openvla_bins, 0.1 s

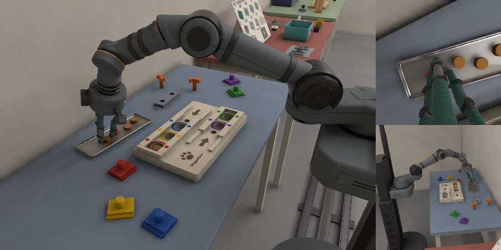R -269 30 933, -26 66 70, 21 -67 71, 31. Base. Camera 555, 0 -84 -54

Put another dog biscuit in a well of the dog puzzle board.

129 125 126 128 128 128 57 128 128 128
